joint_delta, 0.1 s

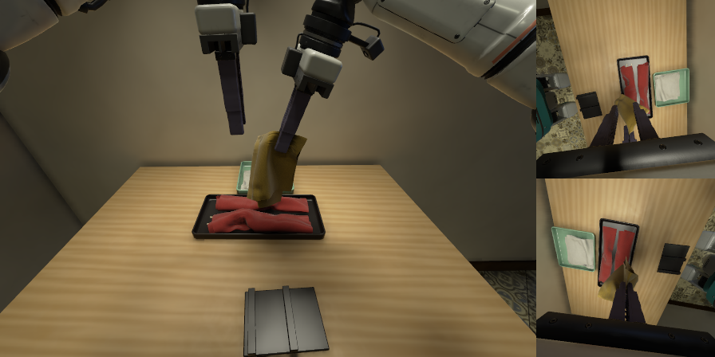R joints 111 15 -80 62 110 -98 -39, 535 -28 278, 5 29 -95, -100 -2 -6, 3. L joints 121 5 -89 46 -70 110 136, 533 56 323, 6 -4 -100, 100 2 6, 35. Torso joints 316. Base. Head 0 34. Camera 158 0 453, 82 0 -57, 0 -100 0

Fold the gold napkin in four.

R502499500497501498499503 L505557506539546467500505 T498 B500500500 E500501
